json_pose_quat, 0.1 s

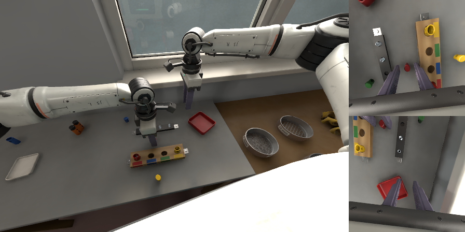R 510 -200 113, 0 0 -100, 99 -12 0, 36. L 419 -14 33, 0 0 -100, -99 13 0, 43. Base. Camera 144 -23 493, 62 -19 -76, -30 -95 0
{"right": {"position": [0.510, -0.200, 0.113], "rotation": [0.001, -0.749, -0.662, 0.000], "gripper": 0.036}, "left": {"position": [0.419, -0.014, 0.033], "rotation": [0.000, 0.660, -0.752, 0.000], "gripper": 0.043}, "base": [0.000, 0.000, 0.000]}

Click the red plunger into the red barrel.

{"left": {"position": [0.419, -0.013, 0.033], "gripper": 0.008}}
